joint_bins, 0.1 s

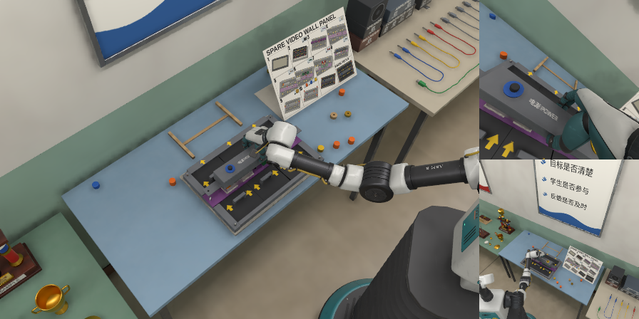R joints 47 -2 53 -22 -67 35, 675 -263 125, 1 0 -100, 86 -52 1, 53, tips 15 13 125, 24 81 126, 6 81 125, -10 43 56, -22 42 51. Torso joints 398. Base. Camera 431 588 1367, 19 -54 -82, -95 -32 -1

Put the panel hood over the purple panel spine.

129 128 125 128 130 129 102 128 128 128 128 128 128 128 128 128 128 128 128 128 128 128 128 128 128 128
